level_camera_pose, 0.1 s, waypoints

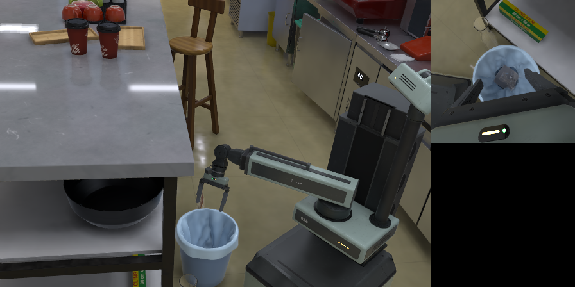R 76 1345 1684, -17 93 -33, -90 0 44, 110. Camera 1787, 4 52 86, 100 -8 0
R519836671483593467410500544110

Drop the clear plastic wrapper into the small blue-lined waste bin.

R520828672473580446410500544110
